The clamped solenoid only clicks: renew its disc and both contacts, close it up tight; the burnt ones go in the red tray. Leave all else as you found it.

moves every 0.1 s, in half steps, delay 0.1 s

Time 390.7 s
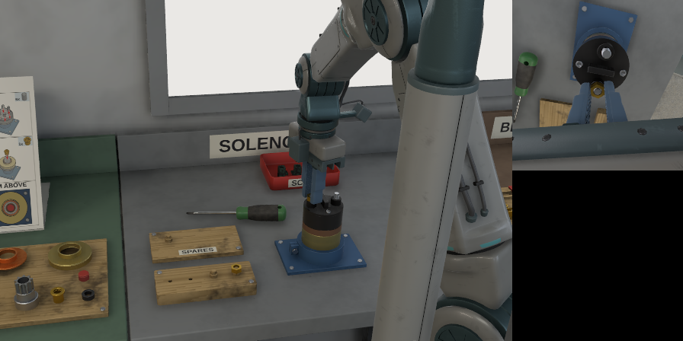C527 R527651510500600500529500404016e542547437

R500500500500620500500
R500500500500616500500
R500500500500608500500
R500500500500580500500
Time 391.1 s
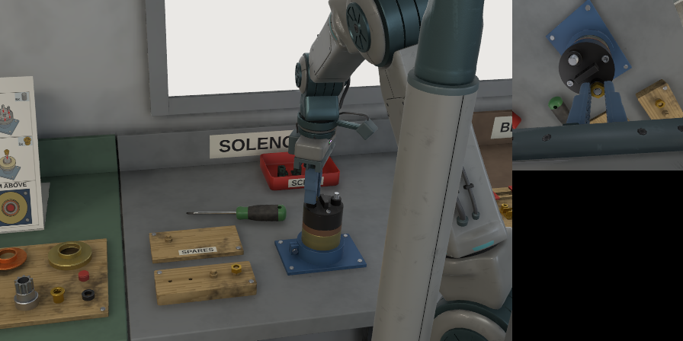C527 R527651510500600500443500418016e537548436

R500500500500542500500
hold
hold
hold
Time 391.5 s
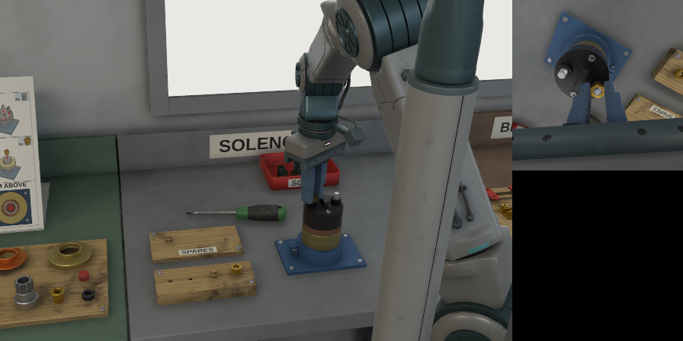C527 R527651510500600499429500430016e535548435

R500500500500500500511
hold
hold
hold
R500500500500480500500
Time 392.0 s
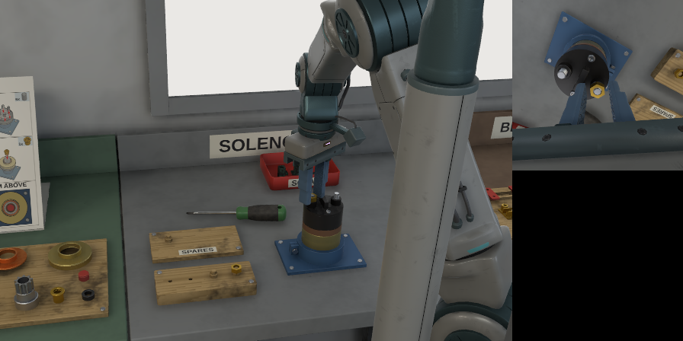C527 R527651510501600499429500430027e535548435

R500500500500444500500
R500500500500410500500
R500500500500390500500
R500500500500382500500
